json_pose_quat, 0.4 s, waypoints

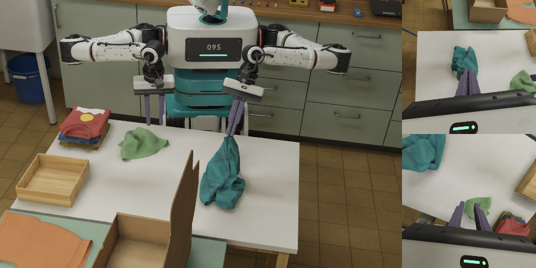R 375 -214 164, 0 0 -100, 5 -100 0, 31. L 469 31 182, 43 -28 -86, -22 -96 20, 3. Base. Camera 1839 -202 1184, -80 8 -59, 7 100 3
{"right": {"position": [0.375, -0.214, 0.164], "rotation": [0.000, -1.000, -0.027, -0.002], "gripper": 0.031}, "left": {"position": [0.469, 0.031, 0.182], "rotation": [0.123, 0.961, -0.084, 0.232], "gripper": 0.003}, "base": [0.000, 0.000, 0.000]}

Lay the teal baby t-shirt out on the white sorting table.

{"right": {"position": [0.365, -0.213, 0.162], "rotation": [-0.002, -0.997, 0.083, -0.001]}, "left": {"position": [0.377, 0.052, 0.085], "rotation": [0.078, 0.977, -0.106, 0.171], "gripper": 0.000}}
